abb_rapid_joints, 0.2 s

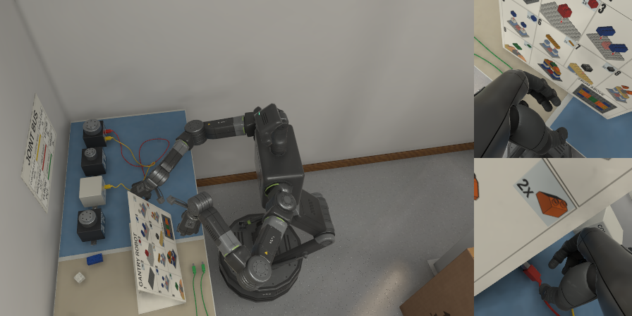R joints 81 7 -78 69 -138 80 -136, 615 2 55, 1 -23 -97, 97 22 -4, 13, tips 15 27 124, 15 67 125, 6 44 75, -10 41 66, -22 39 60. L joints 115 64 -87 120 -83 92 -45, 416 222 234, 12 -64 -76, -35 -74 57, 31, tips 15 -24 124, 23 -70 125, 6 -70 125, -10 -41 66, -21 -39 60. Torso joints 278. Base. Camera 326 1000 1652, -9 -60 -79, -99 10 3
T_ROB_R: MoveAbsJ [80.9,7.1,-77.9,69.2,-138.3,79.9,-135.7], vmax, fine, tool0;
T_ROB_R: g_MoveTo 13.5;
T_ROB_R: Set_thumb [14.8,26.6,124.3];
T_ROB_R: Set_index [15.2,66.6,125.3];
T_ROB_R: Set_middle [6.1,43.5,74.6];
T_ROB_R: Set_ring [-9.9,40.6,66.1];
T_ROB_R: Set_little [-21.5,39.2,59.6];
T_ROB_L: MoveAbsJ [115.4,64.1,-87.4,120.0,-82.8,91.9,-45.1], vmax, fine, tool0;
T_ROB_L: g_MoveTo 31.4;
T_ROB_L: Set_thumb [15.0,-23.8,124.3];
T_ROB_L: Set_index [23.4,-70.1,125.4];
T_ROB_L: Set_middle [6.1,-70.3,125.0];
T_ROB_L: Set_ring [-9.8,-40.5,65.9];
T_ROB_L: Set_little [-20.9,-39.4,59.8];
Set_torso [277.9];
Set_base [0.0,0.0,0.0];

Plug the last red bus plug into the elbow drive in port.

T_ROB_R: MoveAbsJ [78.8,5.8,-78.0,67.4,-140.5,78.1,-135.3], vmax, fine, tool0;
T_ROB_R: g_MoveTo 13.3;
T_ROB_R: Set_thumb [14.7,26.7,124.3];
T_ROB_R: Set_index [15.1,66.4,125.2];
T_ROB_R: Set_middle [6.0,43.5,74.6];
T_ROB_R: Set_ring [-9.7,40.2,66.4];
T_ROB_R: Set_little [-21.3,39.2,59.7];
T_ROB_L: MoveAbsJ [115.3,64.1,-87.4,120.1,-82.8,91.9,-45.1], vmax, fine, tool0;
T_ROB_L: g_MoveTo 31.3;
T_ROB_L: Set_thumb [15.1,-23.7,124.3];
T_ROB_L: Set_index [23.4,-70.1,125.9];
T_ROB_L: Set_middle [6.9,-70.2,125.0];
T_ROB_L: Set_ring [-9.9,-40.8,65.9];
T_ROB_L: Set_little [-20.7,-39.4,60.0];
Set_base [0.0,-0.1,0.0];
